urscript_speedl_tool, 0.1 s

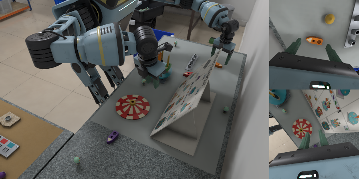R 71 518 626, 18 97 19, 68 1 -73, 30. L 515 698 1064, 0 100 1, -66 -1 75, 86. Base. Camera 1549, 0 66 75, 100 0 0

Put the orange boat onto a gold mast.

speedl(in_tool([0.000, 0.000, 0.000, 0.00, 0.00, 0.00]), a=5) # right
rq_move(184) # right
speedl(in_tool([0.000, 0.001, 0.081, 0.00, 0.00, 0.00]), a=5) # left
rq_move(57) # left
set_base([0.000, 0.000, 0.00])
